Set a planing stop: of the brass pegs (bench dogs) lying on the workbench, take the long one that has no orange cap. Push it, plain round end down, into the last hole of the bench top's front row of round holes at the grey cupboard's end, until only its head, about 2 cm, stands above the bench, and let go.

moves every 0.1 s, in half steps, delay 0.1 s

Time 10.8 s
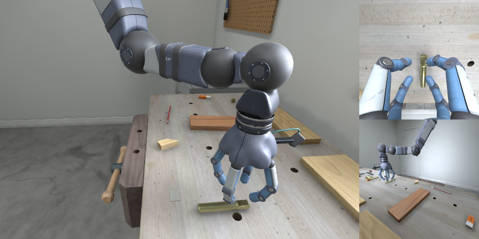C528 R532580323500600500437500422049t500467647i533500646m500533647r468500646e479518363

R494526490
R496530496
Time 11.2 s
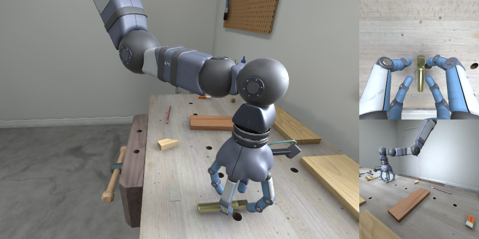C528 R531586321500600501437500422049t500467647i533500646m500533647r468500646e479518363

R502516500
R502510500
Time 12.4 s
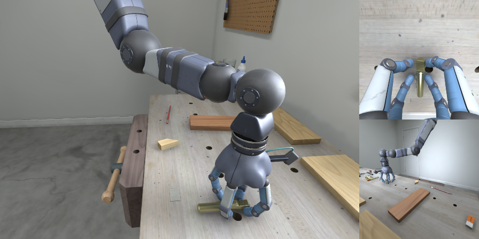C528 R531588321500600500437500422036t500475647i527500646m500527647r474500646e480518363

Rt500506500i496500500m500495500r505500500
Rt500506500i496500500m500495500r505500500
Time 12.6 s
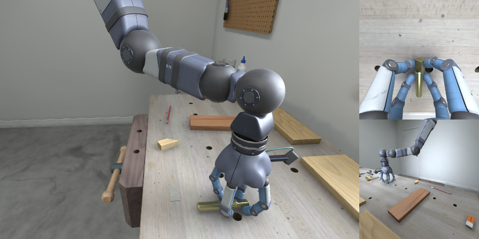C528 R531588321500600500437500422030t500478647i525500646m500524647r476500647e480518363

Rt500500499i500500501m499500500r505500500
Rt500505498i495500498m499494498r505500498
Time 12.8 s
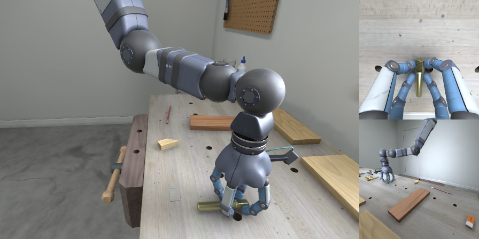C528 R532588321500600500437500422028t500480648i525501647m501523647r478500647e479518363

Rt500511494i485499493m499485493r513501493
Rt500517492i477499489m499477489r520501489
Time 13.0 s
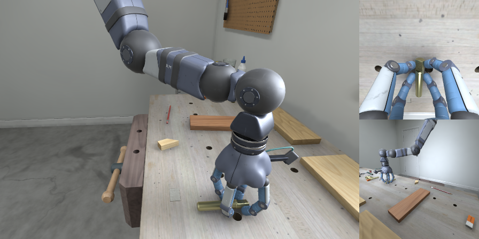C528 R531588321500600500437500422028t500479647i525501647m501523647r479499647e479518363

R500502502t500516492i478498489m499477488r520502489
Ri480495490m497479489r517504491
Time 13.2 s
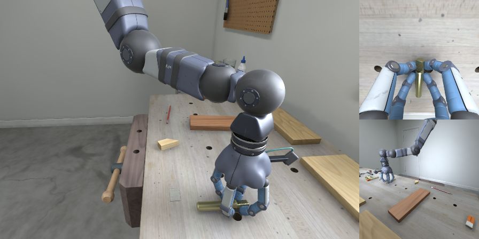C528 R531588321500600500437500422020t500483646i520504645m503519645r484497644e480518363

Ri482492490m495480489r514507492
Ri482491491
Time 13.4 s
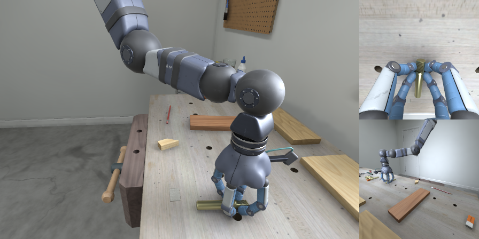C528 R531588321500600500437500422019t500483646i519505645m504518645r485496644e480518363

Ri482490490m494481489r514508492
hold
Rt500515492i480489489m494479488r516510491
R500492500t500516491i479488488m493477487r517510490
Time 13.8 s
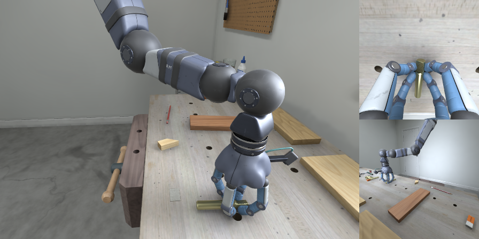C528 R531588321500600500437500422019t500483646i519504645m504518645r485496644e480518363

R500482500t500517490i478487487
R502470500498500500500m493477486r518511489
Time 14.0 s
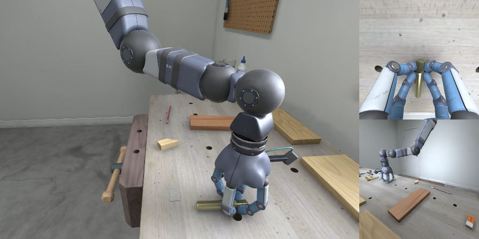C528 R531587322500600500437501422019t500483645i519504645m504518645r485496644e479518363

R504458502
R508448508496498496500i478485487m492477486r518512490
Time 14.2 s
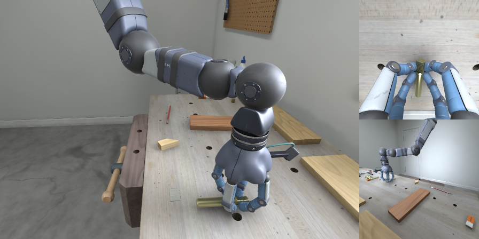C528 R532585322500600500437500422019t500483645i519504645m504518645r485497644e479518363

R518444517494496492500
R521446529492496490500t501516491i478484487m491477486r518513490
